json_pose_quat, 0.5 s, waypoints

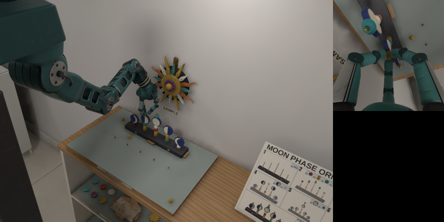R 618 29 160, 0 1 -100, -51 86 0, 13, tips 0 -14 151, 13 7 152, -14 8 152. Base. Camera -302 -552 952, 72 37 -58, 50 -86 8
{"arm": {"position": [0.618, 0.029, 0.160], "rotation": [0.001, -0.266, 0.964, 0.002], "gripper": 0.013, "thumb": [0.000, -0.014, 0.151], "index": [0.013, 0.007, 0.152], "middle": [-0.014, 0.008, 0.152]}, "base": [0.000, 0.000, 0.000]}

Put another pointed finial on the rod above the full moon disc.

{"arm": {"position": [0.593, 0.033, 0.169], "gripper": 0.025, "thumb": [0.000, -0.020, 0.152], "index": [0.017, 0.010, 0.152], "middle": [-0.017, 0.010, 0.152]}}
